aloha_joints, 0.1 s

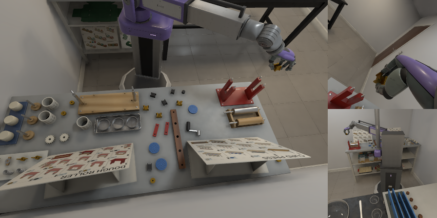R joints -61 99 241 32 -55 -52, 374 789 1141, 10 29 -95, -22 94 26, 19, tips 14 29 121, 21 62 123, 4 65 122, -13 83 120, -28 85 106. Torso joints 696. Base. Camera 992 272 1705, -44 -1 -90, -16 98 7
[-1.068, 1.726, 0.241, 0.556, -0.961, -0.910, 0.21, 0.014, 0.029, 0.121, 0.021, 0.062, 0.123, 0.004, 0.065, 0.122, -0.013, 0.083, 0.120, -0.028, 0.085, 0.106, 0.696, 0.000, 0.000, 0.000]

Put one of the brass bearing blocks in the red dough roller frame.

[-1.069, 1.725, 0.242, 0.557, -0.960, -0.909, 0.04, 0.016, 0.039, 0.118, 0.021, 0.056, 0.121, 0.004, 0.062, 0.121, -0.013, 0.083, 0.120, -0.028, 0.085, 0.106, 0.696, 0.000, 0.000, 0.000]
